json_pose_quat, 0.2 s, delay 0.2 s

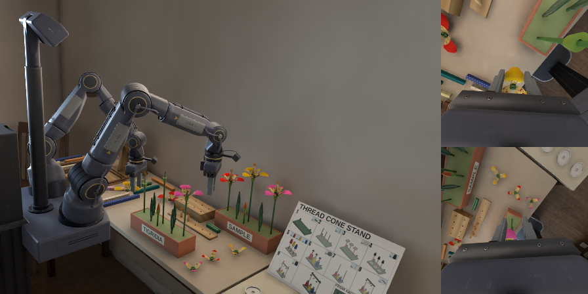R 446 -424 300, 1 0 -100, -81 -58 0, 32. L 406 25 155, 1 0 -100, -89 -45 -1, 42. Base. Camera -552 -1445 925, 68 67 -30, 72 -69 8
{"right": {"position": [0.446, -0.424, 0.300], "rotation": [0.001, -0.890, 0.457, -0.002], "gripper": 0.032}, "left": {"position": [0.406, 0.025, 0.155], "rotation": [0.002, -0.852, 0.523, -0.002], "gripper": 0.042}, "base": [0.000, 0.000, 0.000]}

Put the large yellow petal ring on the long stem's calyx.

{"right": {"position": [0.460, -0.471, 0.243], "rotation": [0.001, -0.902, 0.432, -0.003]}, "left": {"position": [0.434, -0.022, 0.238], "rotation": [0.002, -0.863, 0.506, -0.001], "gripper": 0.039}}
